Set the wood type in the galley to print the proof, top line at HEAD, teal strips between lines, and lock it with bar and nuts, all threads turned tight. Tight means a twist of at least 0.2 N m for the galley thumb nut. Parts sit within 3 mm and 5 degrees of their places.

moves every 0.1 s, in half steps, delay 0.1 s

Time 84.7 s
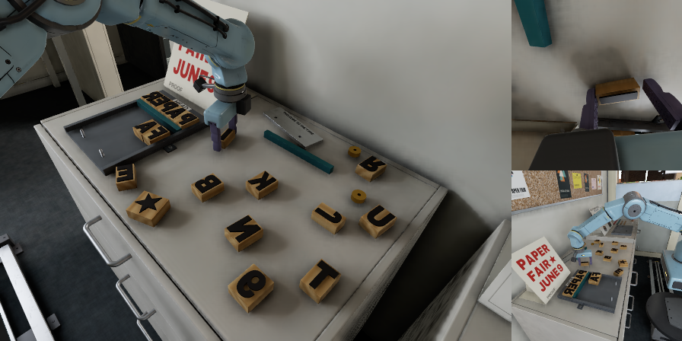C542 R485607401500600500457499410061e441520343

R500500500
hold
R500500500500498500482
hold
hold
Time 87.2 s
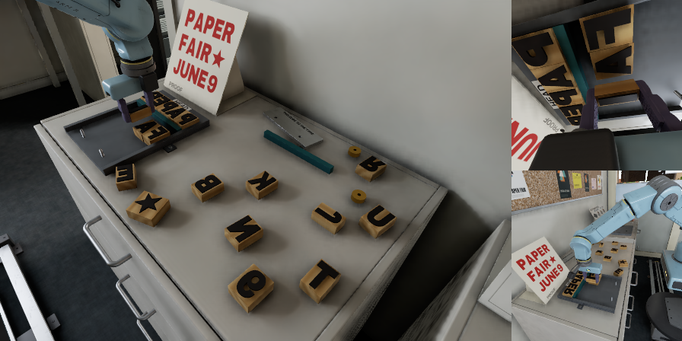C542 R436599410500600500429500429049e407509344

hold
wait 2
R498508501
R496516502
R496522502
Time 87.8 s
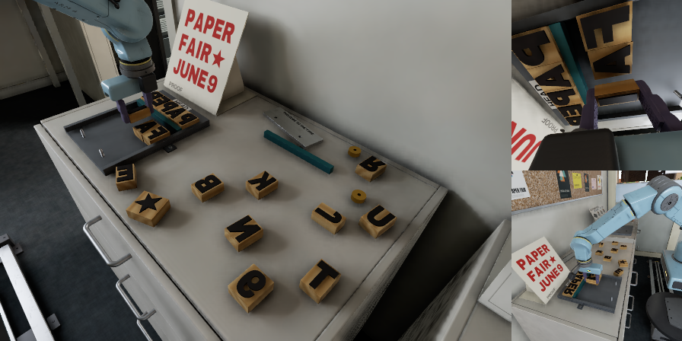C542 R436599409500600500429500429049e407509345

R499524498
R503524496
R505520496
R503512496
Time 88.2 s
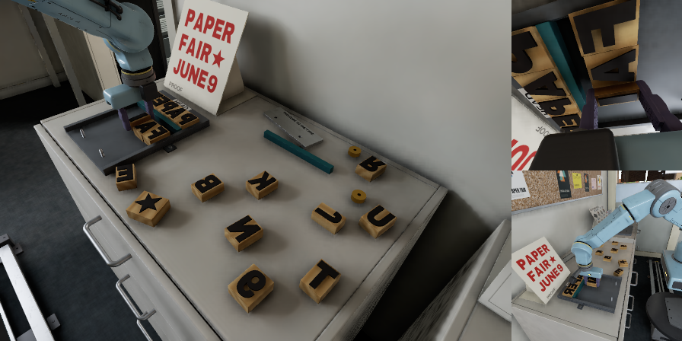C542 R436605409500600500429500429049e407512346

R502506499
R502502499
hold
hold
hold
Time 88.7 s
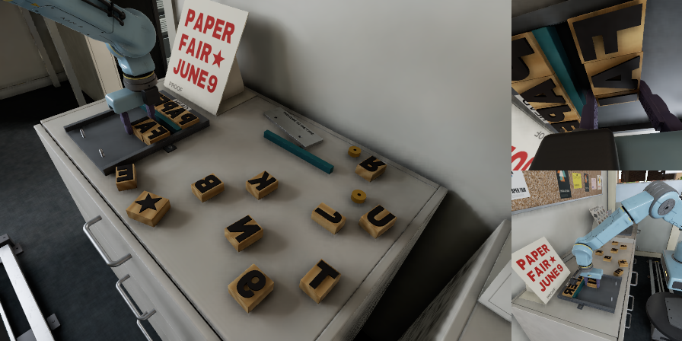C542 R436606409499600500429500429049e407512346

R500500500500500500510
R500500500500500500505
hold
hold
R500498500
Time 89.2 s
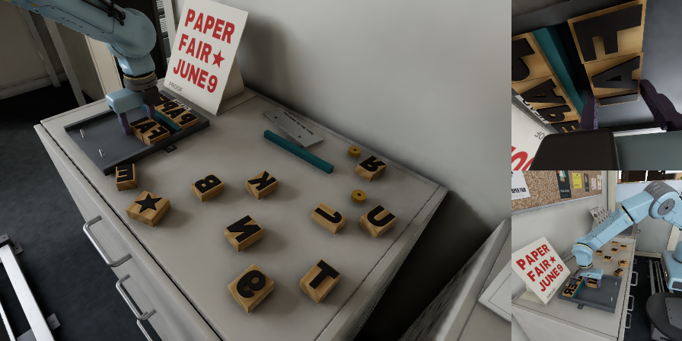C542 R436606409499600500429499429055e407512346

R501494502
R502484504
R501470502
R514464496500492500500
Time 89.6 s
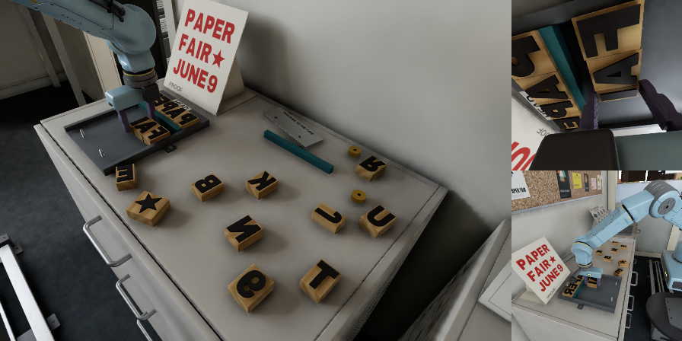C542 R437604409500600500429500429055e407512346

R534468488500478500500
R566476475500456500500
R596478464499430498500
R615482457501414497506
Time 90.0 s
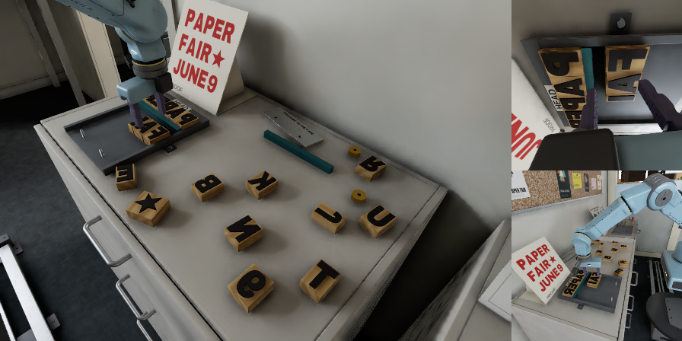C542 R447597405500600500449500414055e413507343

R618484455501408497500
R618486455499408498500
R618490455499410498500
R621494456499410498500
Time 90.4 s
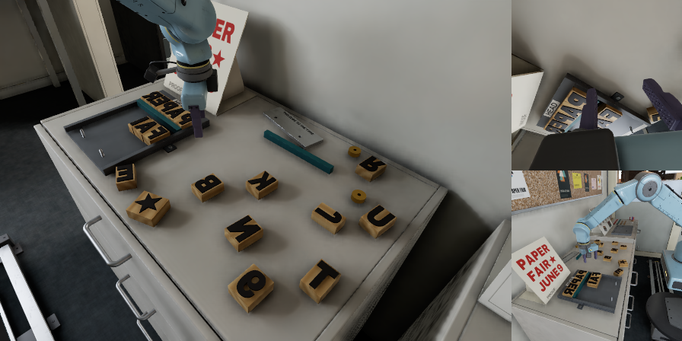C542 R473594396502600501515501401061e433502336

R618496455500410496500
R616500456500410496500
R616502456498412496500
R613504458498414496500
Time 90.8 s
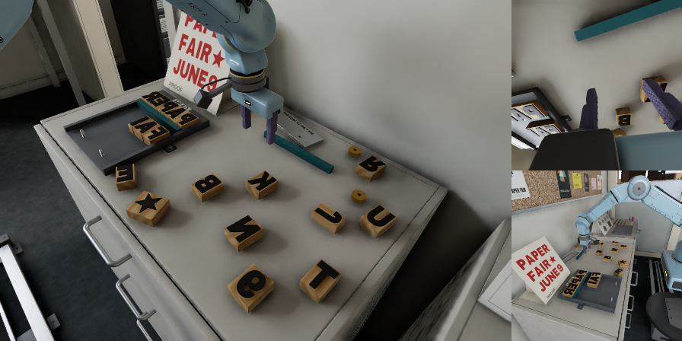C542 R496593387503600503568500426061e453503327

R607504460498418496500
R605506461497420495500e577538457
R602510463497420495500e572544459
R597512463497420495500e565548460
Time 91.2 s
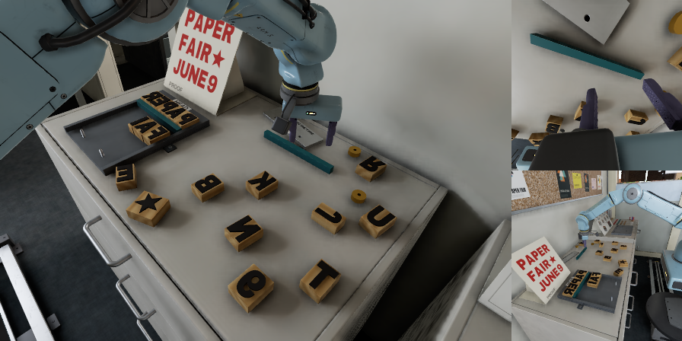C542 R522594377504600503599496488061e471510319

R594514464498422496500e564558463
R592516465498428496500e554564470
R592518465497430495500e547572478
R575518471498444496500
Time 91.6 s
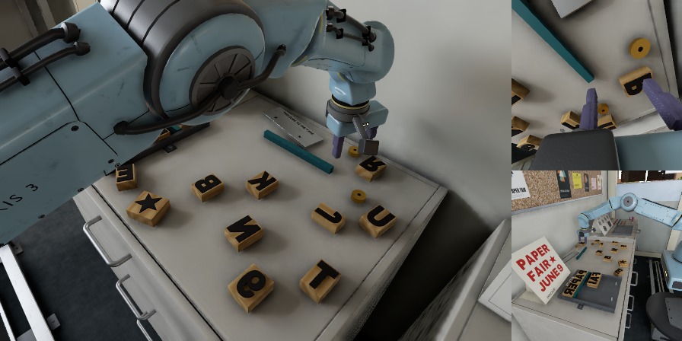C542 R543597370505600505590493543061e485523311

R551518480499468498500
R529512491499484498500
hold
R503500501
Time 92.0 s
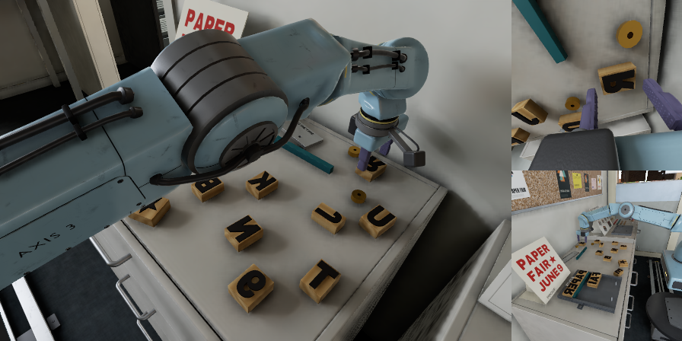C542 R553601366506600505578492563061e490535310

hold
hold
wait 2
R500502500
R502506504502500499500
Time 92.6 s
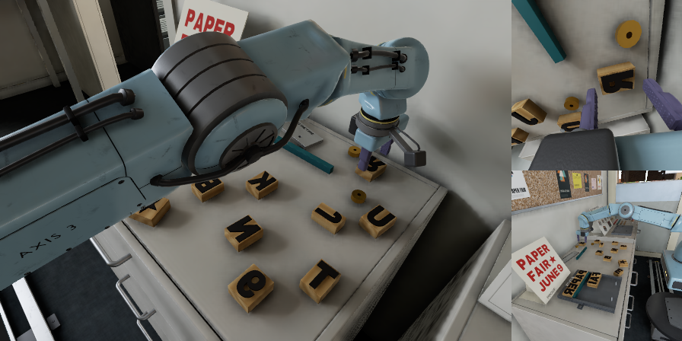C542 R553601366506600505578492562061e490536310

R503512505
R502524504
R501534502
R504528503
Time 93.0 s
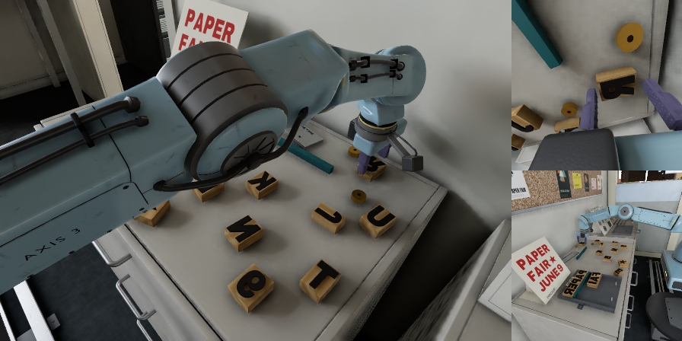C542 R554605367506600506578492562061e490538310

R504514503
R501508502
hold
hold
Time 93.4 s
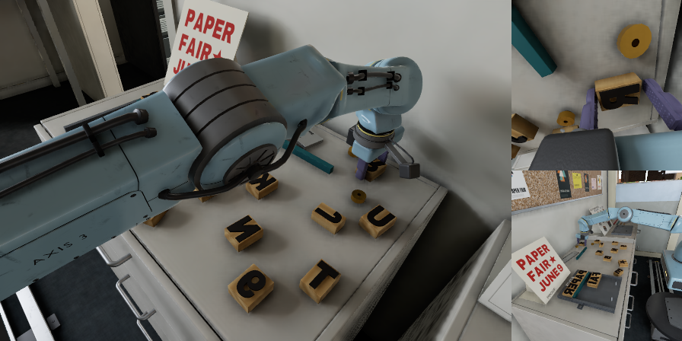C542 R554608367506600506578492562061e491542311

hold
R500498500500500500482
hold
hold
hold
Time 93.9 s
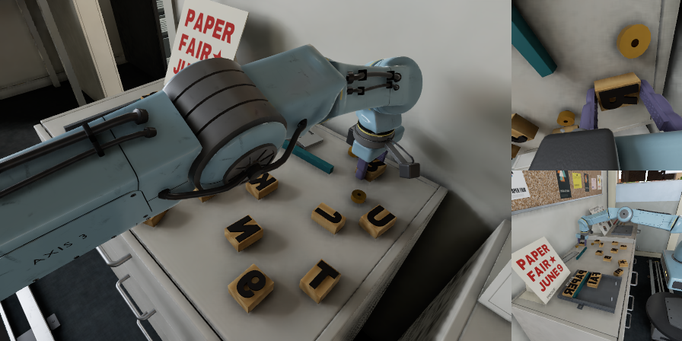C542 R554608367506600506578491562052e491542311

hold
hold
R500494500
R500482500
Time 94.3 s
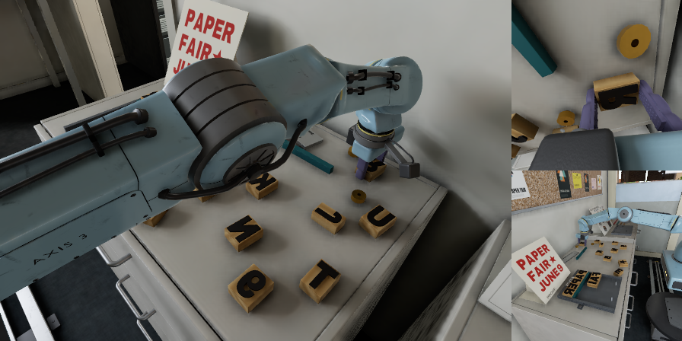C542 R554608367506600506578491562051e491542311

R500470500
R502462499
R489464505500506500500
R468470513501518502500
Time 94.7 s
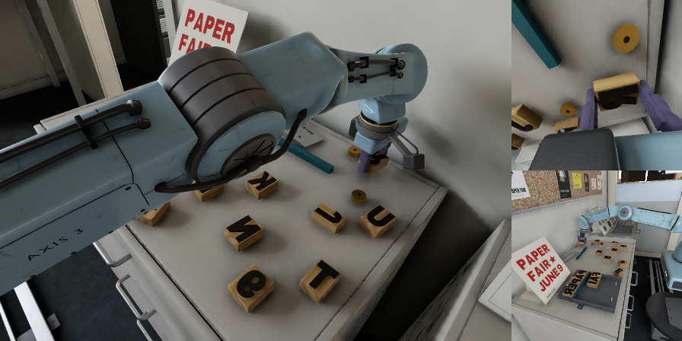C542 R554602367506600506578491562051e490539311

R442476523501536502500
R418480532502556504500e451416523
R399482539503570505500e425414547
R392484542504578505500e412422553
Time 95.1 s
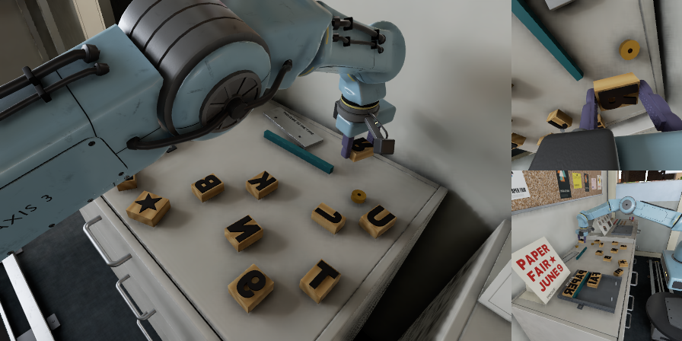C542 R542596372506600505592493540051e484525313

R389486542503584505500e416436547
R389488542503582505500e421450540
R388490544503582505500
R383494547501584506500
